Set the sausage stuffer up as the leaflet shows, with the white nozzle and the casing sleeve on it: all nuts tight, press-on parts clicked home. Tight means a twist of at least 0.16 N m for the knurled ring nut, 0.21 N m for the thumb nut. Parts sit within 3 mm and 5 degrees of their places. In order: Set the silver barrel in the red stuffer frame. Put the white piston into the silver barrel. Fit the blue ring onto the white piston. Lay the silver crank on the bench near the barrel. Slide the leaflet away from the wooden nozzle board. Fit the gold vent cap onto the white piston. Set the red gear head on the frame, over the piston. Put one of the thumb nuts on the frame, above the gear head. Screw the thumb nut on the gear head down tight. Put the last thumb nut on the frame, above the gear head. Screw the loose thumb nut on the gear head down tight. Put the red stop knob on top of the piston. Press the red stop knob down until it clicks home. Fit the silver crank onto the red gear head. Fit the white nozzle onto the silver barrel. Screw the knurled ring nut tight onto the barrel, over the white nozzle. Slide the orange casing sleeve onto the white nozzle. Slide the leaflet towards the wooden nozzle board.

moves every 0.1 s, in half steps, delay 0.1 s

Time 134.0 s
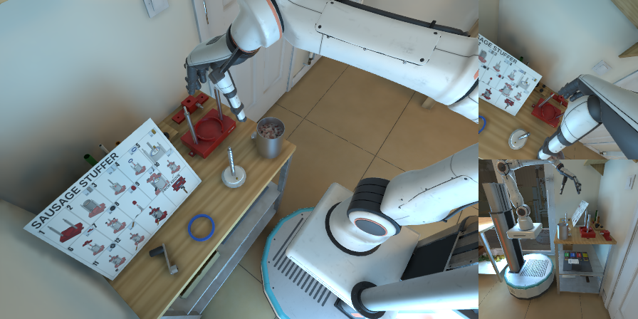C559 R478616366499600500421499562136t521485675i530648677m506649678r482650673l460647646e597568300

hold
E495510
E484533
E473558
E467570
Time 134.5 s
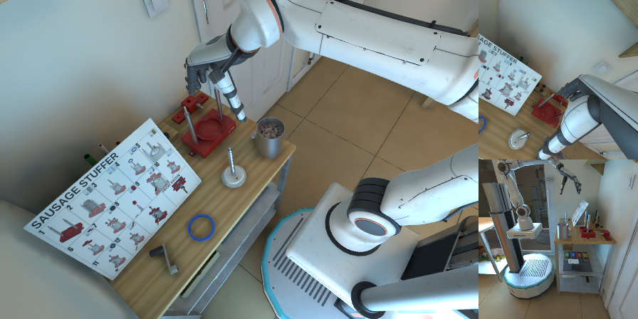C559 R478616366499600500421499562136t521485675i530648677m506649678r482650673l460647646e597568300

E472558
hold
hold
hold
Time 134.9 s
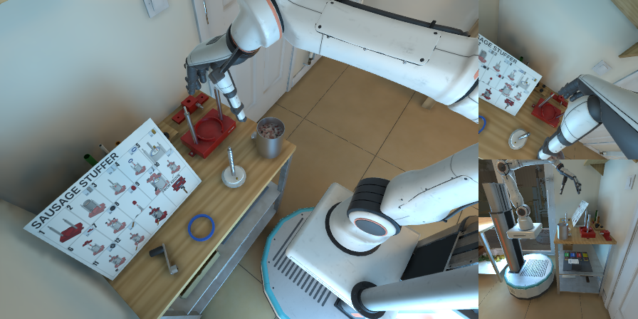C559 R478616366499600500421499562136t521485675i530648677m506649678r482650673l460647646e597568300

hold
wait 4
Ri501500500r500489501l500498501
Ri502500500m502500500r500447494l502472509
Ri503500500m503500500r502413457l508428497
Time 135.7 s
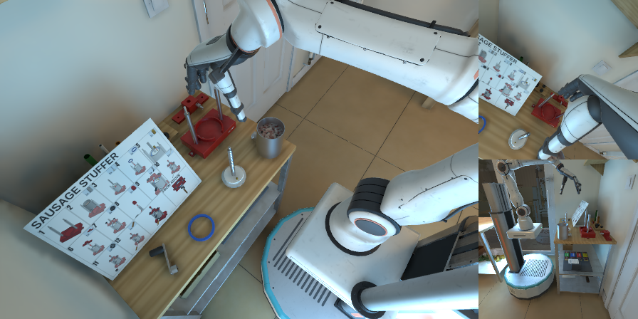C559 R478616366499600500421499562136t521485675i530648677m506649678r482647673l460646646e597568300

Rr504429429l510414458
Rr502469434l506446433
Rr501496467l502485452
Rl499502478
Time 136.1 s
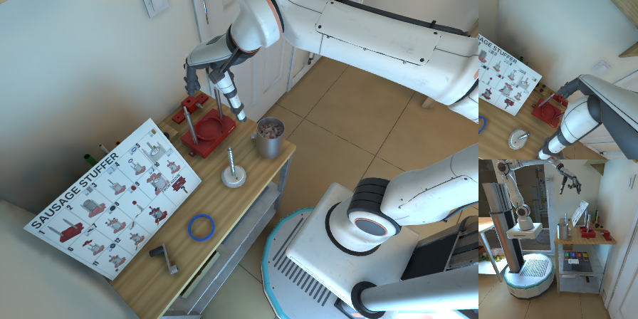C559 R478616366499600500421499562136t521484675i533648677m508649678r485557614l469558623e597568300

Rr500500497l501501494
R505502504496506498500t500505501i501492501m500494500l501501495
R508506509488518494500t500511501m500489500
R513514515479530490500t500508501i500494500m500489500
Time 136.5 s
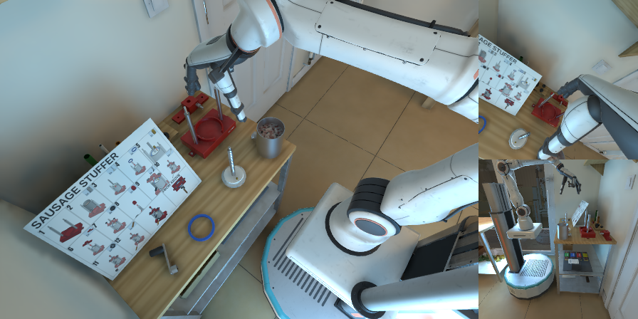C559 R479616366500600499423501563136t521486676i533646678m509648678r485557594l470555586e596568300

R519524521472544488500t500506500i500495500m500495500
R523532523469552487500t500505501i500497500m500498500
R523534523472554488500t500519502i500491501m500492500r500500497l501500497
R524536525475556488500t500506501i500497501m500497500r500500499l501500500
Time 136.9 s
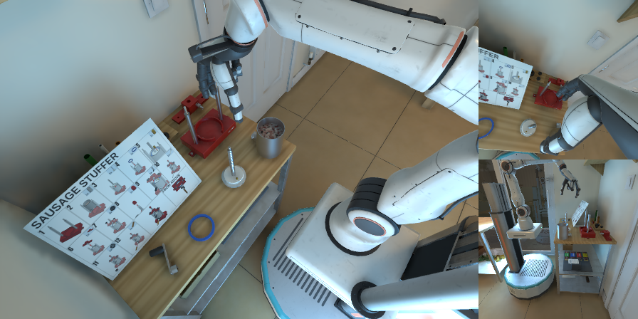C559 R483621369504598479446520581120t522496677i534637678m508638678r485557594l470556585e588567304

R525538522476558487500t500495499i500501500m500501500r500500501
R525538522476558487500
R526538521479556488500t500494499l500500501
R528540522481558486500
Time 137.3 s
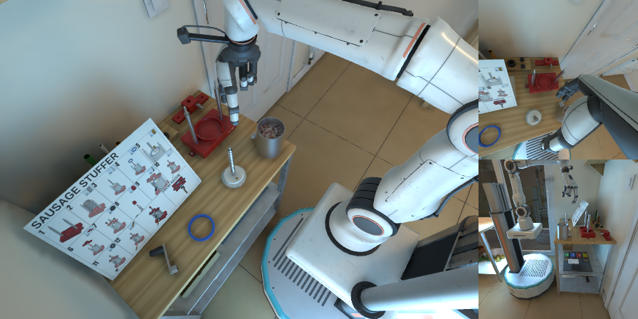C559 R487628372499592462481538591114t521500677i534635679m508635678r486557593l470556584e581566308

R529540521483560485500
R529540521483560485500
R531540520484558484500
R531540520486558483500
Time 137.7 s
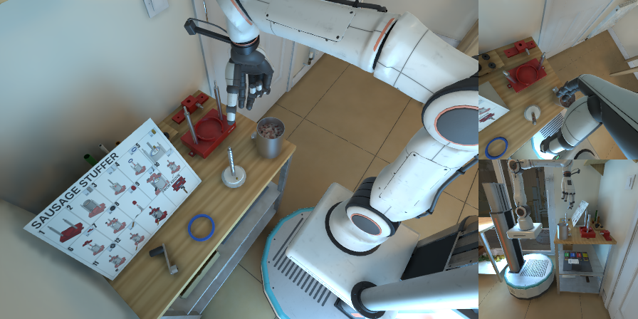C559 R492637377485586450530552580118t521497677i534636678m508636678r486557594l470556585e575566313

R534538520487560482500
R535538519488560479500
R534538518488558479500
R534538518490558478500
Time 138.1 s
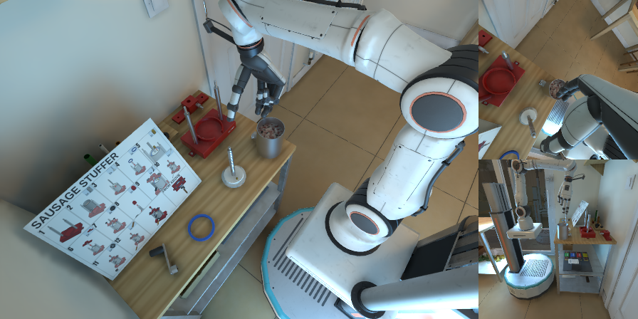C559 R498644380474583450563553557118t521497677i534636678m508636678r486557594l470556585e570567319

R536536517492558478500
R535534515492558478500
R536534514493558476500
R535534515493556473500
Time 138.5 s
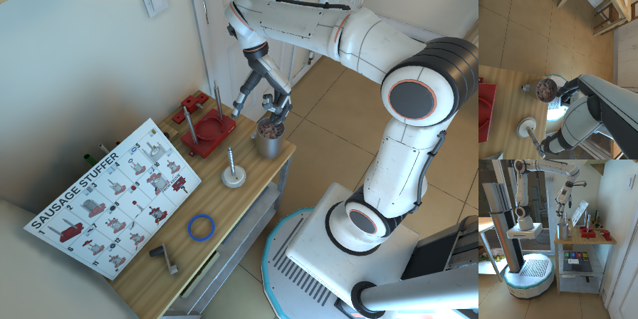C559 R505653385465584459589543513118t521497677i534636678m508636678r486557594l470556585e565568325

R534532513493556473500
R534532513493556473500
R534532513495556472500
R531532513497554471500
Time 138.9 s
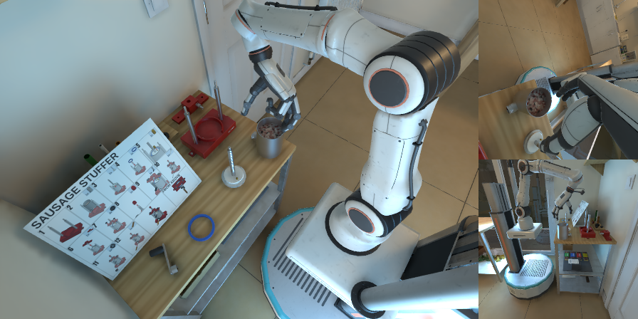C559 R511660389467589469593527476118t521497677i534636678m508636678r486557594l470556585e562570333

R530532516498554470500
R523528516499548474500
R516524516500538478500
R510516510500524486500
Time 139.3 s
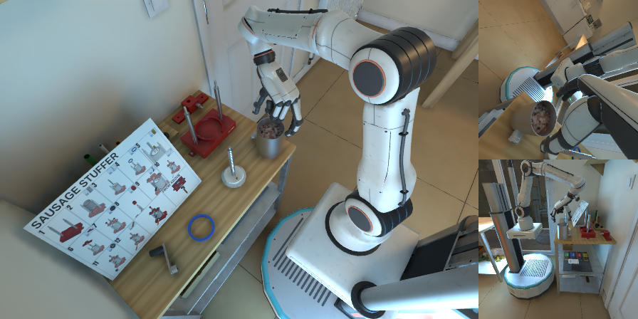C559 R519668393477595480576505436118t521497677i534636678m508636678r486557594l470556585e558574341

R505508504501510494500
hold
hold
hold
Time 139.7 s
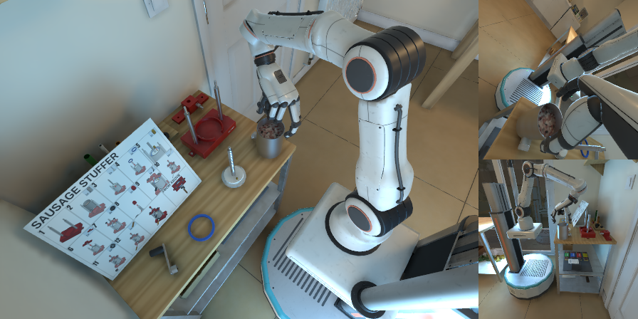C559 R520671395481597482569500427118t521497677i534636678m508636678r486557594l470556585e557575344

hold
R502496499
hold
hold
hold
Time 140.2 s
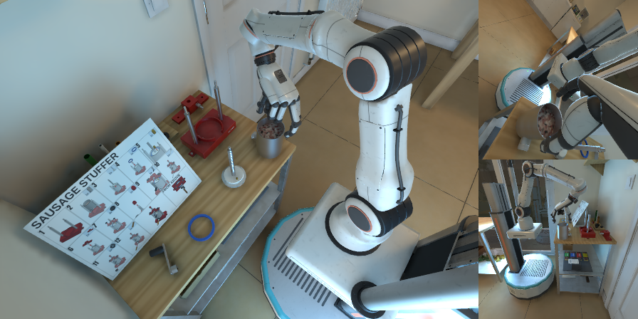C559 R520670395481597482569500428118t521497677i534636678m508636678r486557594l470556585e557575344

R497512499500498500500
R494526502501496497500
R491538504501494497500
R490544507501494497500
